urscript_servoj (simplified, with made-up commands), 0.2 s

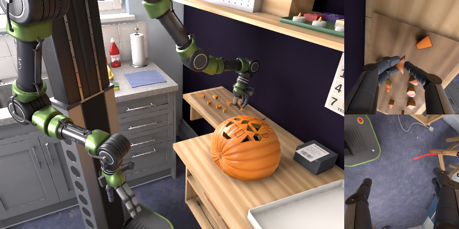R joints -7 -31 117 5 -107 16, 258 -202 67, 30 -6 -95, 94 -14 31, 126, tips 0 -75 146, 12 74 147, -12 74 147. L joints 59 28 53 5 -110 10, 351 661 72, 7 17 -98, -37 -91 -19, 7, tips 0 13 145, 12 -11 146, -12 -12 146. Torso joints 815. Base. Camera 728 -598 778, -48 71 -52, 84 55 -1
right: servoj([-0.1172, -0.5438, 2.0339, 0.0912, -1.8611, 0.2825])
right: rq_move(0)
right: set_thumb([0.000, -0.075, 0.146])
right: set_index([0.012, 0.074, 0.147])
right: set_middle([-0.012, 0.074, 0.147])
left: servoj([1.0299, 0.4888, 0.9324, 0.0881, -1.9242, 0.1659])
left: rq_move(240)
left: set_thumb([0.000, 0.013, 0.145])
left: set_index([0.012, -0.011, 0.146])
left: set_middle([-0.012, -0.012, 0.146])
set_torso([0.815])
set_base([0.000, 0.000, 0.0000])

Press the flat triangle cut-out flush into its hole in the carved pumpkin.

right: servoj([-0.1163, -0.5434, 2.0333, 0.0910, -1.8612, 0.2818])
left: servoj([0.9581, 0.4912, 0.9638, 0.0138, -1.9243, 0.0130])
left: rq_move(255)
left: set_thumb([0.000, 0.006, 0.142])
left: set_index([0.012, -0.006, 0.145])
left: set_middle([-0.012, -0.006, 0.144])
set_base([0.000, 0.000, -0.0002])
